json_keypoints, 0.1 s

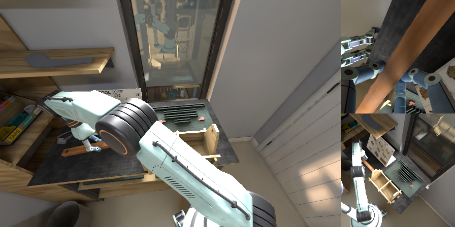R 451 389 178, -13 -20 -97, 96 -26 -8, 21, tips 0 -32 147, 3 10 142, -8 10 141. Base. Camera 46 181 696, 65 -25 -72, -37 -93 0
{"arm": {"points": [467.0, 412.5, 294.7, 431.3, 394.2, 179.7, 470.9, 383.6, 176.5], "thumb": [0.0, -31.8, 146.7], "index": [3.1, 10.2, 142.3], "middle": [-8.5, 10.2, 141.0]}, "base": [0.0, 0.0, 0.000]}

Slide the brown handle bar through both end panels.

{"arm": {"points": [465.5, 410.4, 295.7, 436.0, 390.6, 180.3, 461.4, 383.8, 178.0], "thumb": [0.0, -5.5, 135.3], "index": [-9.0, -10.2, 128.6], "middle": [4.1, -2.6, 131.1]}, "base": [0.0, -0.1, 0.000]}
